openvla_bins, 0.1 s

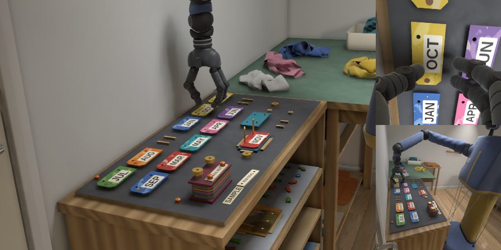R 64 -82 1763, 9 94 34, 89 8 -45, 39, tips 0 -32 176, 15 30 178, -15 30 178. Base. Camera 617, -6 -93 -36

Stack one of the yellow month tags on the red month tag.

126 128 132 128 128 128 66 128 128 128 128 128 128 128 128 128 128 128 128
